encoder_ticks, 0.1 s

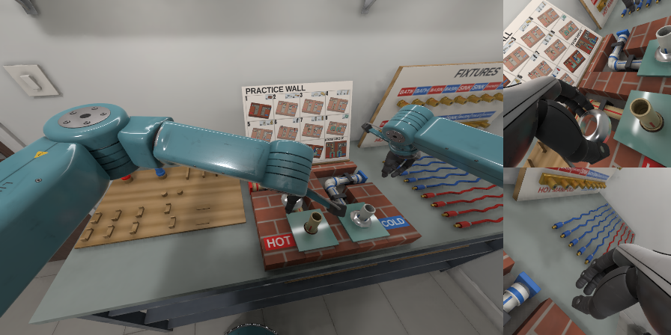R joints 87 58 -80 93 49 -102 104, 540 -446 123, 0 0 -100, 28 -96 0, 11, tips 16 34 124, 24 60 125, 7 60 125. L joints 101 3 -93 107 55 -81 86, 421 -107 146, 0 -1 -100, -92 39 -1, 51, tips 15 -13 125, 24 -79 126, 6 -79 126. Torso joints 296. Base. Head 0 43. Camera 155 0 506, 73 0 -68, 0 -100 0
3038,2708,1138,3101,2601,891,3226,11,16,34,124,24,60,125,7,60,125,3196,2079,985,3267,2671,1125,3023,51,15,-13,125,24,-79,126,6,-79,126,296,0,0,2048,2047,2538

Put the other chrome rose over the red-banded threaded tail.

3036,2708,1137,3100,2600,893,3227,11,16,34,124,24,60,126,7,60,125,3167,1975,1006,3211,2649,1065,3063,37,16,-19,124,23,-76,125,6,-76,125,297,0,0,2048,2047,2538
